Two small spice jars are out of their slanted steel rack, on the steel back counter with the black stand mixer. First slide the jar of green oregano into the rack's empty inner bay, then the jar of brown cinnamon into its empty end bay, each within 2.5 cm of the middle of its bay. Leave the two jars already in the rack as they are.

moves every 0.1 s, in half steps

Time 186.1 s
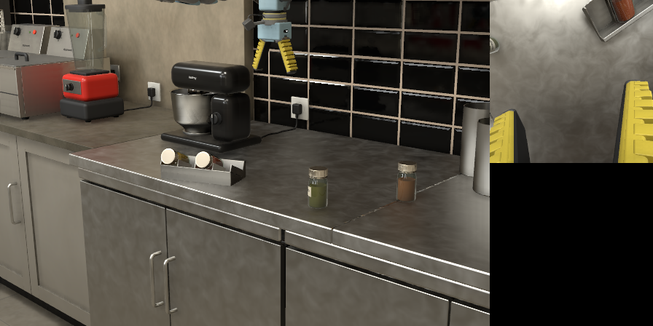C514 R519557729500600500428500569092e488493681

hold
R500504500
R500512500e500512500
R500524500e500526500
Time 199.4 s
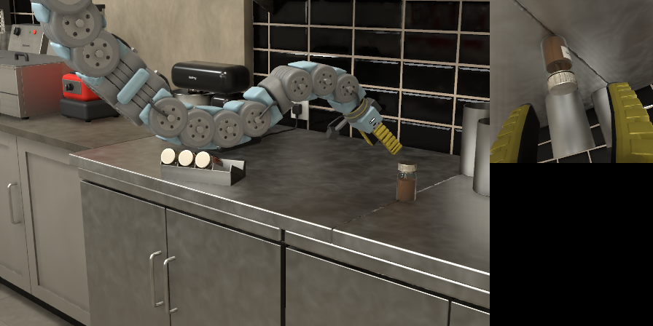C514 R589598680560574532456496590071e502569635

R532504498
hold
R496502504
hold
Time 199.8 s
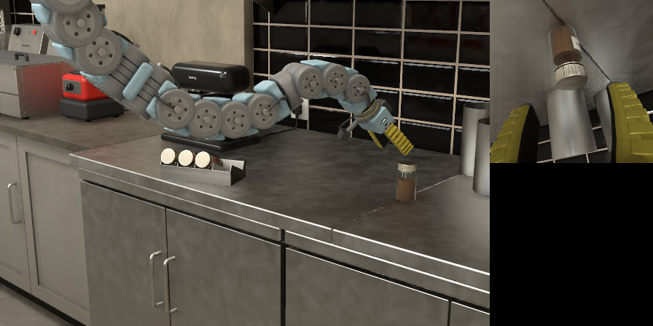C514 R594599679560574531454500589071e505567636

hold
hold
R500502503
hold
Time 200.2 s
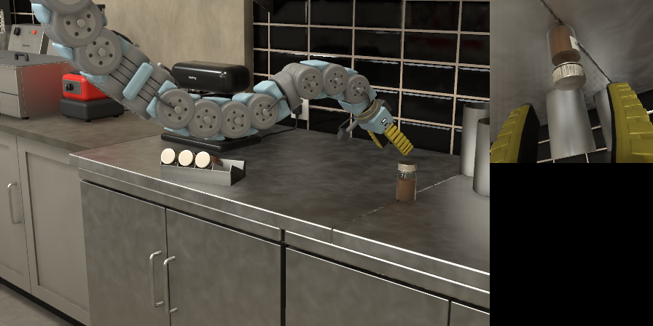C514 R594599680560574531455500589071e505567636

hold
hold
R520528511
R542554520
R542554523
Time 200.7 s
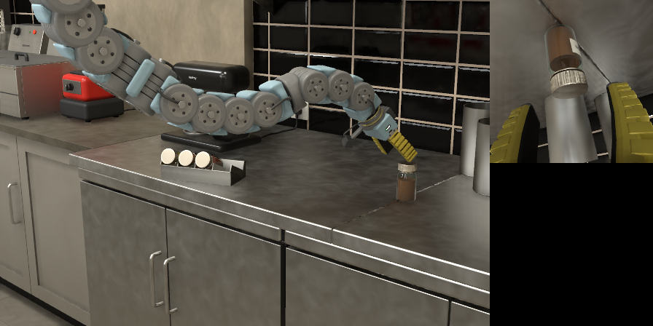C514 R598605682560574531455500589071e508565639

R530546517
R516530509
R506512503
hold
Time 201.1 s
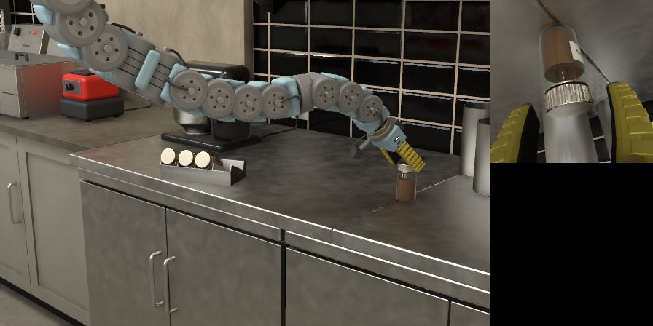C514 R603611684560574531455500589071e512562642

hold
hold
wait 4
R500500500500500500460
R500500500500500500460
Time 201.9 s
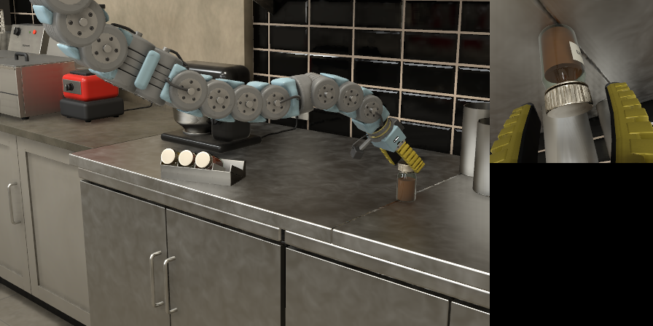C514 R603611684560574531455500589063e511562642

R500500500500500500460
R500500500500500500460
R500500500499500501490
R500502500500500500490
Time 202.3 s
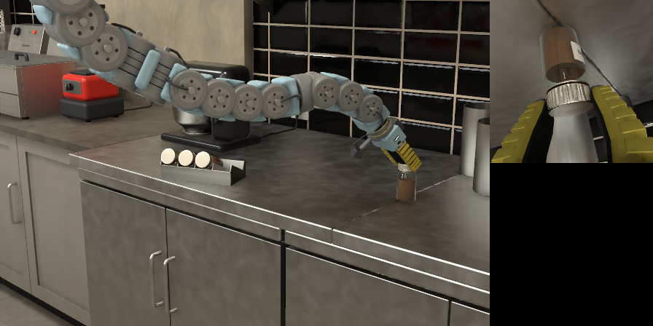C514 R603611684560574530455500589042e512562642

R493494499501502501490
R473476499506504503490
R461458504510508504500
R442464506513512507500
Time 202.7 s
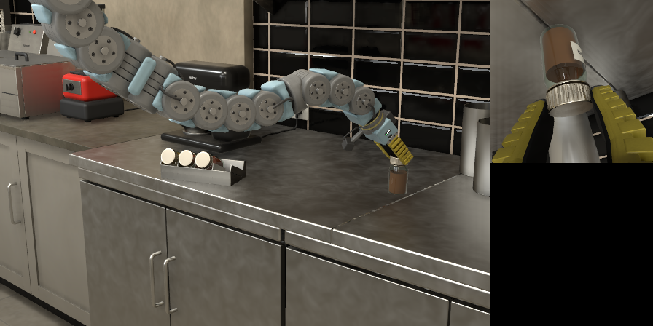C514 R596605684559574532459494591041e508565640

R432468511517514508500
R423478512522518509500
R418482517524520509500
R414484524527520509500
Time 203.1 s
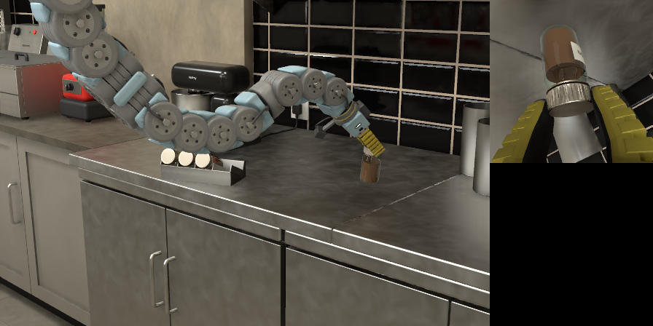C514 R578600688559572536473476593041e496574638

R416490528529522508500e425540512
R419490531530522506500e421536522
R416494534530522506500e417536524
R415492535528522505500
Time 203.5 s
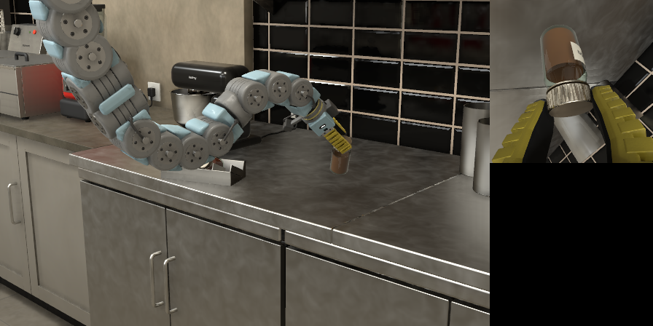C514 R560598694563566541489455589041e479582642

R411498537527522503500
R408498537528522502500
R405500534528522499500
R402500531527520498500
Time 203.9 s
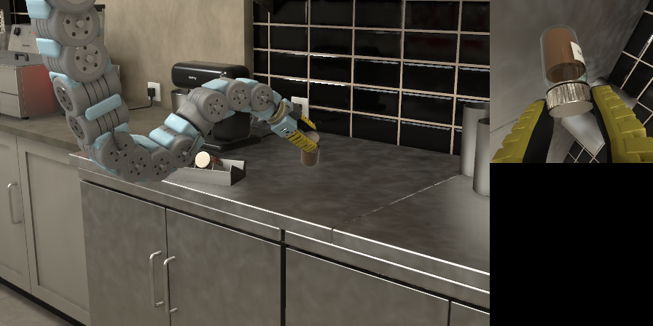C514 R539598701569558543503437578041e456589647

R400502527524518498500
R399502520524518498500
R397504516523518496500
R397504510520516497500
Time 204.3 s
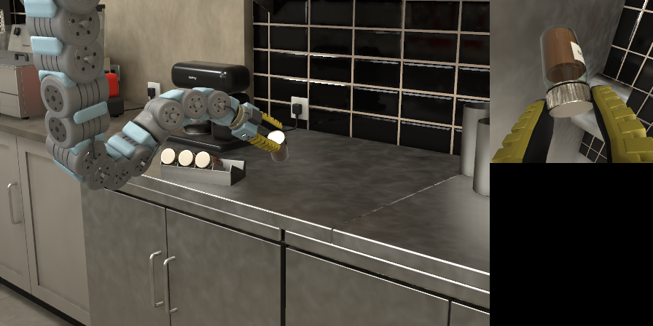C514 R517598705576549543512425565041e430594649

R397504505520516497500
R398506500520516497500
R397510496520516494500
R398512492518516492500
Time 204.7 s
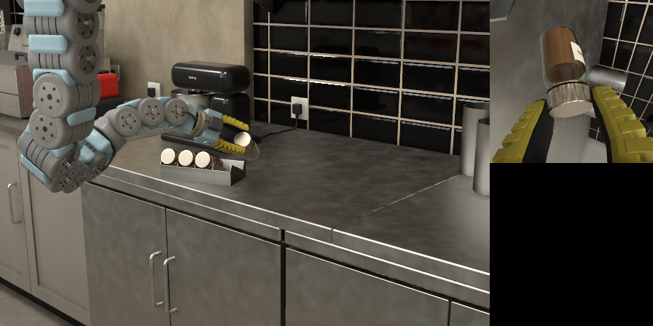C514 R494599704582540540516416551041e404595645

R398516489518516492500e402508455
R405522493518514492500
R425530504515512492500
R449528510511508497500
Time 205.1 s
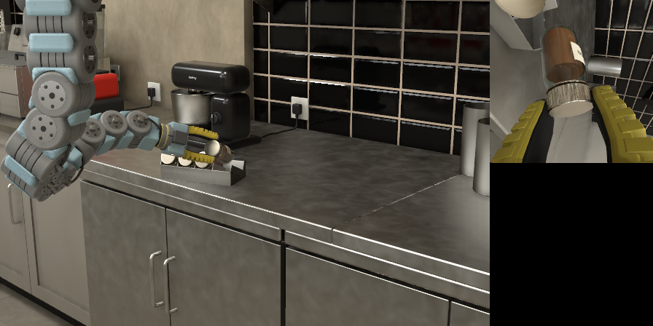C514 R476605704588531536516409539041e387599636

R478514506506504500500
hold
hold
hold
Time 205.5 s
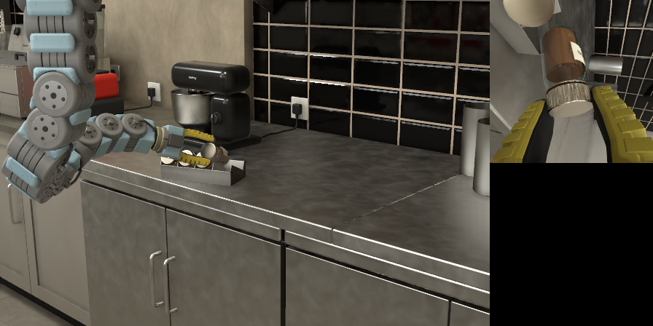C514 R474606704588531535517409537041e387600635

R508522524501496499500
R518542548503494500500
R525542562
R523538563
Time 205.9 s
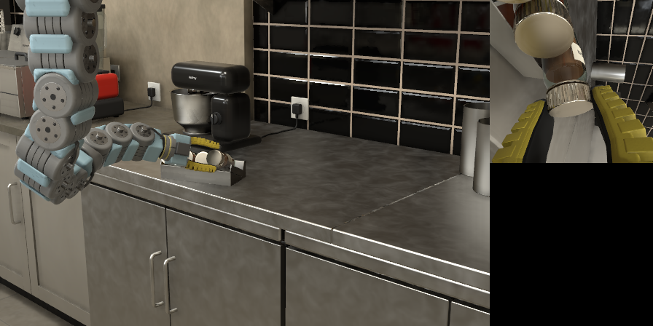C514 R478614715588530537516408537041e393604640

R521528550
R517520535
R509510520501498501500
hold
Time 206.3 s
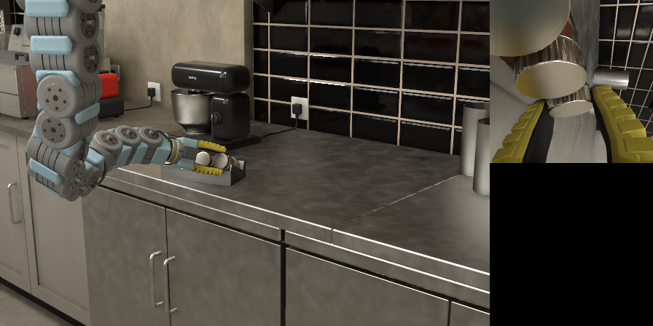C514 R481618721587530538516408536041e398605646

hold
hold
R500500500500500500533
hold
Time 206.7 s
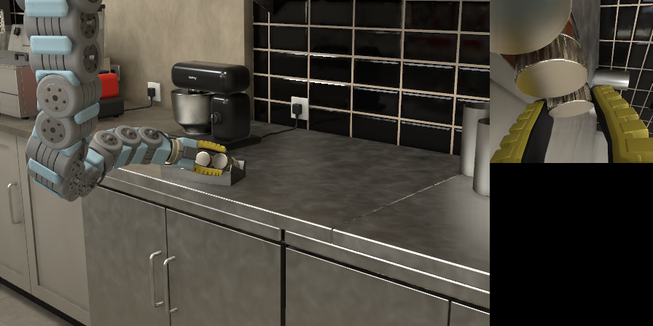C514 R481618721587530538516408536049e398605646

hold
hold
R498498496
R489486476
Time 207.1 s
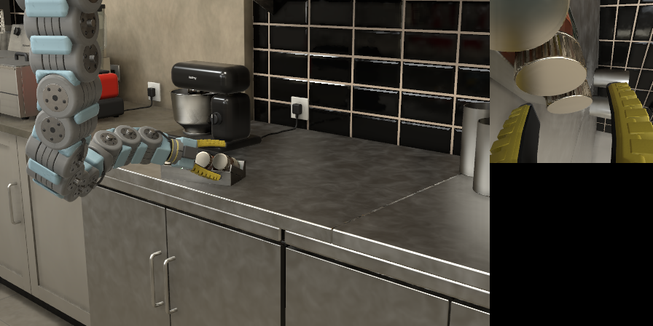C514 R481617720587530538516408536070e398605646

R479474455
R471462440e452482458
R474448437
R477440443
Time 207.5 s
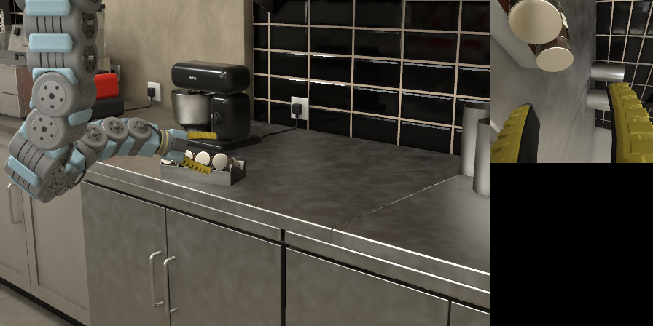C514 R475608707587531539516408537070e389601637

R482434452
R486432465
R491442475
R495466490
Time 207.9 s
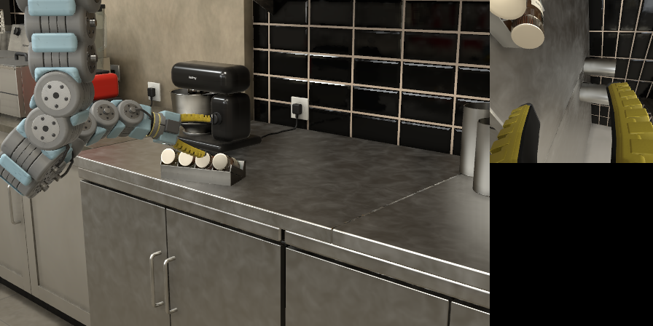C514 R472595700587531539516408537070e382595633

R499486499
hold
hold
hold
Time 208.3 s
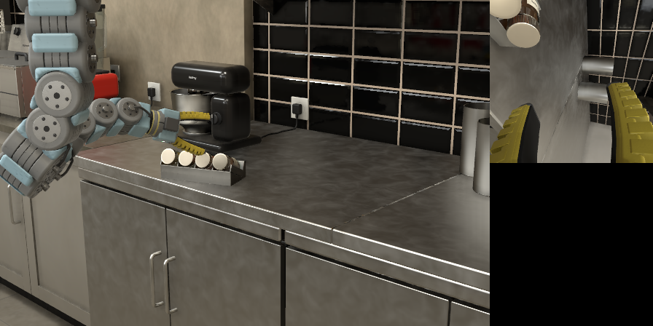C514 R472594700587530538516408537070e382594633

hold
R500498500
hold
hold
hold
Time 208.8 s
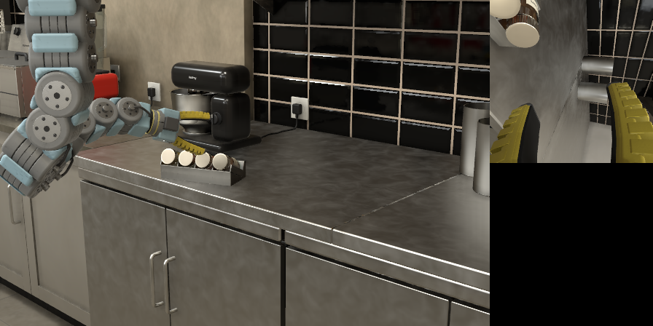C514 R472594700587530538516408536070e382594633

hold
hold
hold
hold
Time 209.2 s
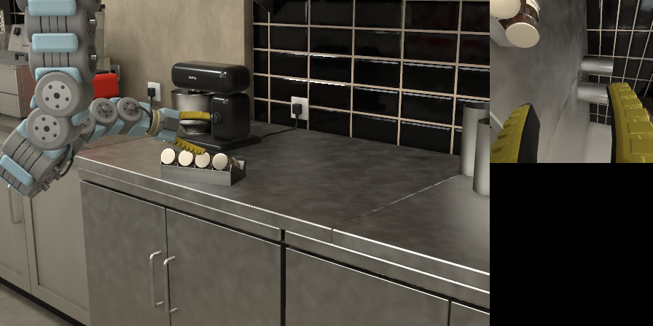C514 R472594700587530538516408536070e382594633

hold
hold
hold
hold
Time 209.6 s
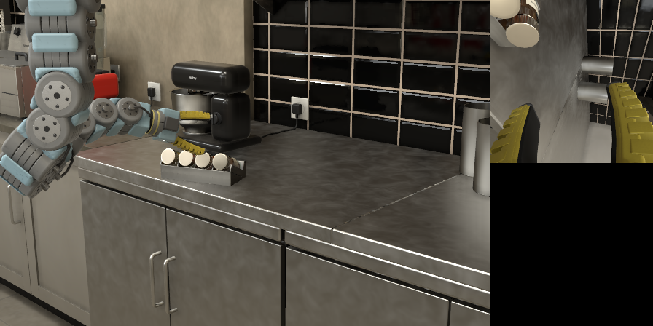C514 R472594700587530538516408536070e382594633

done
